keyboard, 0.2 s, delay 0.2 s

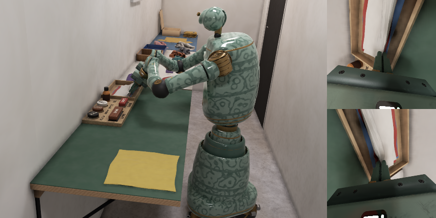R -139 610 2015, -56 82 5, -82 -57 9, 3. L -153 621 1852, -55 83 6, 83 56 -9, 2. Base. Camera 674, 2 36 93, 100 -6 0

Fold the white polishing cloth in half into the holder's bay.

R> z15 L> a1 z15
